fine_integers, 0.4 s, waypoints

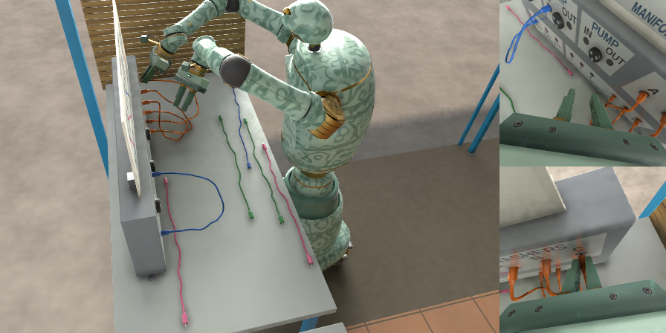R 678 -157 205, 61 13 -78, 20 -98 0, 12. L 529 54 236, 44 47 -77, 72 -69 0, 29. Base. Camera 385 1256 1157, -6 -70 -71, -100 5 3
67776,-15750,20513,-28882,-2884,-10100,1155,52921,5392,23608,-25028,-10702,-9047,2855,0,0,0

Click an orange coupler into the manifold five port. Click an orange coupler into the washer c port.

69776,-15355,20575,-28779,-2900,-10376,41,53153,5447,23469,-25039,-10698,-9003,2855,-17,-2,-4
